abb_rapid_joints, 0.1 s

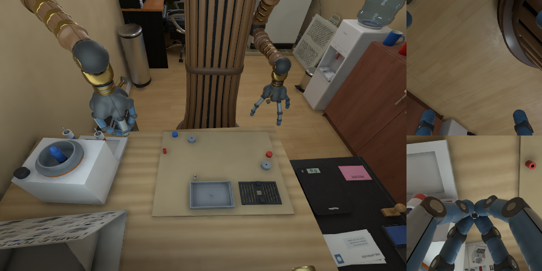R joints 68 94 -115 117 82 -66 13, 558 -384 956, 0 0 -100, 80 60 0, 8, tips 0 -13 179, 13 0 178, 0 14 179, -14 0 179. L joints 0 -46 9 138 0 -92 95, 201 323 752, 0 11 -99, 20 -97 -10, 195, tips 0 110 179, 110 0 179, 0 -110 179, -110 0 179. Torso joints 420. Base. Camera 1036 -111 1492, -65 4 -76, 1 100 4
T_ROB_R: MoveAbsJ [68.1,94.5,-115.0,117.0,82.3,-65.6,12.9], vmax, fine, tool0;
T_ROB_R: g_MoveTo 7.7;
T_ROB_R: Set_thumb [0.0,-13.3,178.7];
T_ROB_R: Set_index [13.4,0.3,178.2];
T_ROB_R: Set_middle [-0.5,14.0,179.4];
T_ROB_R: Set_ring [-13.6,-0.3,178.8];
T_ROB_L: MoveAbsJ [0.5,-45.7,8.6,137.9,0.2,-91.8,95.3], vmax, fine, tool0;
T_ROB_L: g_MoveTo 195.4;
T_ROB_L: Set_thumb [0.0,109.8,178.8];
T_ROB_L: Set_index [109.8,0.0,178.8];
T_ROB_L: Set_middle [0.0,-109.8,178.8];
T_ROB_L: Set_ring [-109.8,0.0,178.8];
Set_torso [420.0];
Set_base [0.0,0.0,0.0];

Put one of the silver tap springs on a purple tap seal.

T_ROB_R: MoveAbsJ [72.2,96.7,-113.7,115.7,85.8,-65.6,3.2], vmax, fine, tool0;
T_ROB_R: g_MoveTo 0.0;
T_ROB_R: Set_thumb [0.0,-7.1,175.3];
T_ROB_R: Set_index [6.0,-0.2,174.3];
T_ROB_R: Set_middle [-0.8,4.4,174.2];
T_ROB_R: Set_ring [-4.9,0.0,174.2];
T_ROB_L: MoveAbsJ [0.5,-45.7,8.5,137.5,0.1,-91.5,95.4], vmax, fine, tool0;
Set_torso [422.5];
Set_base [-0.1,0.0,0.0];
